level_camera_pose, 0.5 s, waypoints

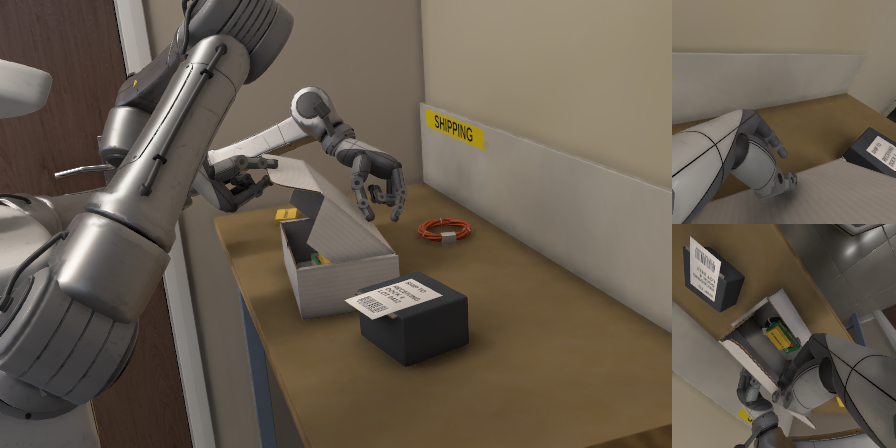R -132 293 1151, 86 -9 51, 9 100 2, 0, tips 17 39 134, 19 54 135, 7 49 67, -11 47 60. L 44 390 1187, -2 78 -62, -99 -12 -12, 12, tips 15 -31 134, 16 -73 136, 7 -47 80, -11 -44 71. Base. Camera 506, -3 32 95, 100 9 0
R467573538586491551509600502000t500500500i500500500m500500500r500500500 L511598547498578438401488488012t500500500i500500500m500500500r500500500 B500500500

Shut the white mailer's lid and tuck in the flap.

R469584538584481550520598503001t503523491i503480491r500499500 L511598547498578437401488488018t499505501
